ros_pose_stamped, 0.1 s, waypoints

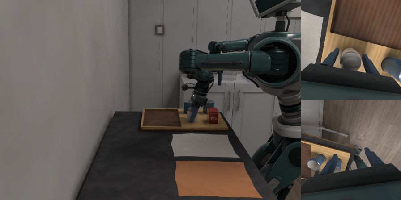R 333 -352 152, 1 -1 -100, -69 -72 0, 82. L 396 -38 48, 29 11 -95, 30 -95 -1, 71. Base. Camera 120 1511 543, 29 -92 -25, -95 -30 0
right_pose: {position: {x: 0.3331, y: -0.3523, z: 0.1520}, orientation: {x: 0.928, y: -0.373, z: 0.004, w: 0.001}}
right_gripper: {position: 0.0820}
left_pose: {position: {x: 0.3961, y: -0.0383, z: 0.0476}, orientation: {x: -0.976, y: -0.150, z: -0.153, w: 0.031}}
left_gripper: {position: 0.0708}
base: {forward: 0.0000, left: 0.0000, turn_left: 0.000}

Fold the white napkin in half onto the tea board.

right_pose: {position: {x: 0.3329, y: -0.3525, z: 0.1521}, orientation: {x: 0.928, y: -0.373, z: 0.005, w: 0.001}}
left_pose: {position: {x: 0.3958, y: -0.0373, z: 0.0816}, orientation: {x: -0.976, y: -0.150, z: -0.154, w: 0.029}}
base: {forward: 0.0000, left: 0.0001, turn_left: 0.000}
